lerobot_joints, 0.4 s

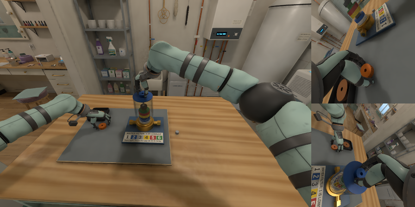R joints 105 28 -65 65 107 -78 39, 597 74 218, 0 0 -100, 71 71 0, 26, tips 13 19 104, 18 59 105, 3 58 104. L joints 64 67 -56 76 125 -64 -25, 587 301 21, 0 0 -100, -57 82 0, 48, tips 13 -9 104, 18 -70 106, 3 -70 106. Torso joints 237. Base. Head 1 28. Camera 158 4 487, 81 2 -59, 2 -100 0
{"right_j1.pos": 104.6, "right_j2.pos": 27.6, "right_j3.pos": -65.1, "right_j4.pos": 65.1, "right_j5.pos": 106.8, "right_j6.pos": -78.3, "right_j7.pos": 38.6, "right_grip.pos": 33, "right_thumb_x.pos": 13.1, "right_thumb_y.pos": 19.5, "right_thumb_z.pos": 104.4, "right_index_x.pos": 18.0, "right_index_y.pos": 58.7, "right_index_z.pos": 105.1, "right_middle_x.pos": 3.4, "right_middle_y.pos": 58.3, "right_middle_z.pos": 104.5, "left_j1.pos": 63.8, "left_j2.pos": 67.0, "left_j3.pos": -56.4, "left_j4.pos": 76.5, "left_j5.pos": 125.1, "left_j6.pos": -64.5, "left_j7.pos": -24.7, "left_grip.pos": 60, "left_thumb_x.pos": 12.8, "left_thumb_y.pos": -8.8, "left_thumb_z.pos": 104.3, "left_index_x.pos": 17.6, "left_index_y.pos": -69.7, "left_index_z.pos": 105.5, "left_middle_x.pos": 3.0, "left_middle_y.pos": -69.8, "left_middle_z.pos": 105.5, "t1.pos": 236.5, "forward.pos": 0.0, "left.pos": 0.0, "turn_left.pos": 0.0, "pan.pos": 1.4, "tilt.pos": 28.4}

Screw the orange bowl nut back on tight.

{"right_j1.pos": 101.1, "right_j2.pos": 27.6, "right_j3.pos": -66.2, "right_j4.pos": 67.5, "right_j5.pos": 102.8, "right_j6.pos": -74.9, "right_j7.pos": 39.0, "right_grip.pos": 14, "right_thumb_x.pos": 15.2, "right_thumb_y.pos": 38.8, "right_thumb_z.pos": 98.3, "right_index_x.pos": 17.1, "right_index_y.pos": 45.4, "right_index_z.pos": 101.3, "right_middle_x.pos": 3.8, "right_middle_y.pos": 53.0, "right_middle_z.pos": 102.5, "left_j1.pos": 63.7, "left_j2.pos": 66.8, "left_j3.pos": -56.4, "left_j4.pos": 76.2, "left_j5.pos": 125.1, "left_j6.pos": -64.5, "left_j7.pos": -24.9, "left_grip.pos": 60, "left_thumb_x.pos": 12.6, "left_thumb_y.pos": -8.8, "left_thumb_z.pos": 104.2, "left_index_x.pos": 17.7, "left_index_y.pos": -69.5, "left_index_z.pos": 105.5, "left_middle_x.pos": 4.0, "left_middle_y.pos": -69.7, "left_middle_z.pos": 105.5, "t1.pos": 236.6, "forward.pos": 0.0, "left.pos": -0.1, "turn_left.pos": 0.0, "pan.pos": 1.4, "tilt.pos": 28.4}
